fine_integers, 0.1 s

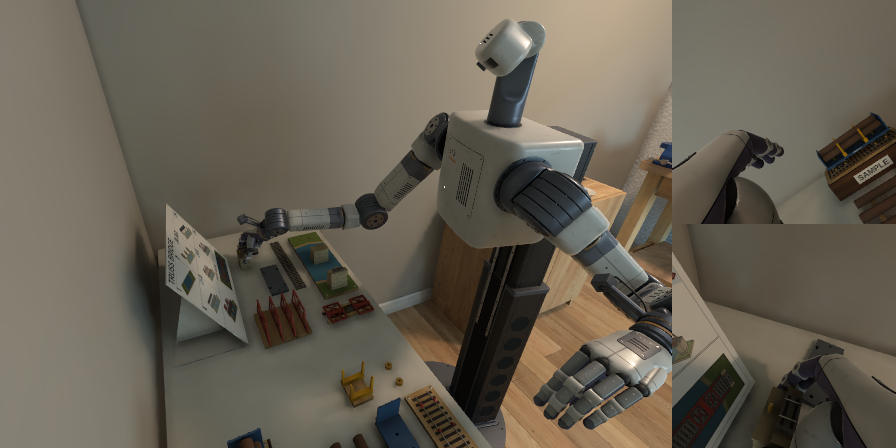R 703 -333 46, 44 11 -89, 24 -97 0, 51, tips 15 13 124, 24 79 125, 7 79 125, -10 40 59, -21 40 53. L 209 499 328, 56 14 -82, -79 -21 -58, 96, tips 15 12 123, 21 -106 124, 4 -106 125, -13 -107 122, -28 -104 102. Base. Camera 568 729 778, -16 -85 -51, -98 18 1
70280,-33337,4633,-29762,-3661,-7180,5058,1494,1320,12410,2390,7865,12518,676,7890,12501,-990,4043,5890,-2144,4038,5350,20902,49888,32785,-20660,15985,-5102,9600,1505,1200,12308,2111,-10566,12424,397,-10619,12530,-1255,-10689,12155,-2815,-10437,10222,0,0,0

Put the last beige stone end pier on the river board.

70281,-33338,4833,-29765,-3663,-7183,3588,1697,3512,12022,2274,6623,12327,642,6745,12213,-994,4100,5676,-2112,4051,5208,20892,49894,32784,-20660,15984,-5104,9600,1503,1196,12310,2112,-10563,12425,397,-10616,12531,-1257,-10692,12153,-2815,-10436,10223,9,-23,4
